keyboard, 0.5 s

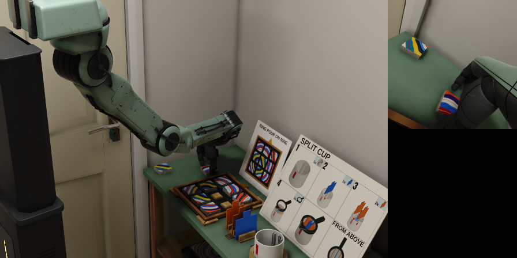R 57 1137 1977, -1 100 -1, -44 0 90, 38, tips 20 16 149, 20 96 150, 8 52 89, -13 48 79. Camera 1962, 0 44 90, 100 -1 0

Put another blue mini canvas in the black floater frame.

> f4 x4 thumb 0 4 0 index 0 -5 0
